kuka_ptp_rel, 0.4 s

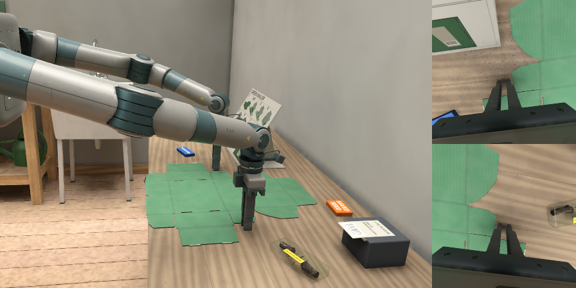R joints 78 22 -98 49 89 -73 28, 775 -252 12, 0 0 -100, 0 -100 0, 14. L joints 79 18 -102 49 -88 72 -149, 775 203 12, 0 0 -100, 0 -100 0, 14. Torso joints 746. Base. Camera 483 -1150 542, 20 93 -30, 98 -19 5

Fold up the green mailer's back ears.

R: PTP_REL {A1 -0.16, A2 -0.98, A3 0.11, A4 -0.61, A5 -0.14, A6 -0.06, A7 0.39}
L: PTP_REL {A1 -0.20, A2 -1.14, A3 0.03, A4 -0.92, A5 0.00, A6 0.04, A7 0.24}
